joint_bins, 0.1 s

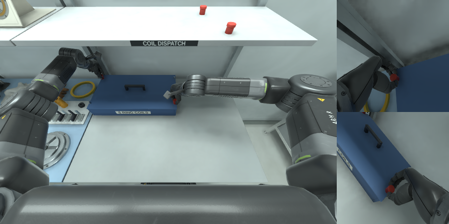R joints 83 34 -96 111 45 -63 67, 472 -40 100, 2 3 -100, 93 38 3, 16, tips 15 31 124, 24 63 125, 6 62 124, -10 43 56, -22 42 51. L joints 73 39 -61 43 60 -52 20, 684 440 98, 4 -6 -100, -96 -27 -2, 16, tips 15 -31 123, 24 -60 124, 6 -63 124, -10 -43 56, -22 -42 51. Torso joints 297. Base. Head 0 54. Camera 76 -1 575, 55 0 -83, 0 -100 0

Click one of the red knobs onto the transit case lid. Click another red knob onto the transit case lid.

128 128 128 128 128 128 128 3 128 128 128 128 128 128 128 128 128 128 128 128 128 128 128 128 127 128 126 128 129 127 2 128 128 128 128 128 128 128 128 128 128 128 128 128 128 128 128 128 128 128 128 128
